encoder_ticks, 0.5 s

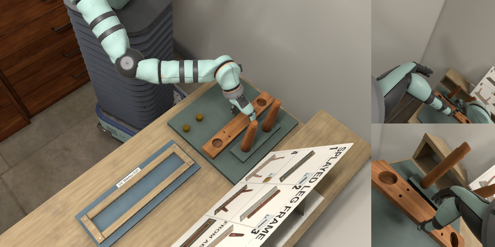R joints 51 30 -35 67 48 -82 72, 636 -221 65, -4 2 -100, 97 -25 -4, 61, tips 13 3 105, 17 76 105, 4 77 105. L joints 117 57 -104 137 51 -80 -140, 459 24 353, 48 -79 -39, -80 -57 18, 81, tips 13 10 103, 18 -89 104, 3 -89 105. Torso joints 304. Camera 769 -854 1012, -25 46 -85, 86 51 2
2629,2388,1645,2810,2593,1117,2863,61,13,3,105,17,76,105,4,77,105,3374,2695,864,3609,2627,1134,457,81,13,10,103,18,-89,104,3,-89,105,304

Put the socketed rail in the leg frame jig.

2621,2366,1625,2754,2549,1187,2844,61,13,2,105,17,76,105,4,77,105,3373,2695,864,3607,2626,1135,456,81,13,10,103,18,-89,104,3,-89,105,304
